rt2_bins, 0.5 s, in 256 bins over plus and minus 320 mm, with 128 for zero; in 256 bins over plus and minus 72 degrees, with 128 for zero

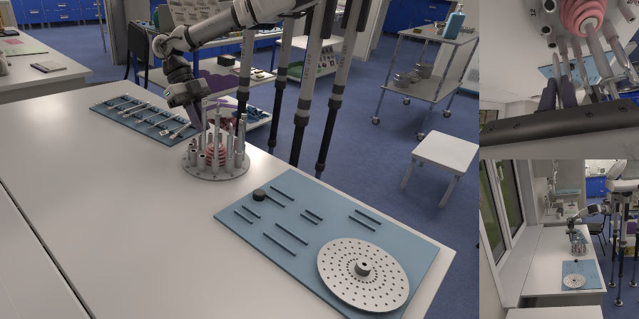R 640 175 146, 2 65 -76, -100 2 -1, 12. Base. Camera 1138 751 529, -64 -56 -53, -69 72 7

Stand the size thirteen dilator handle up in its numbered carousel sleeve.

0 129 127 120 128 129 128 255 128 128 128
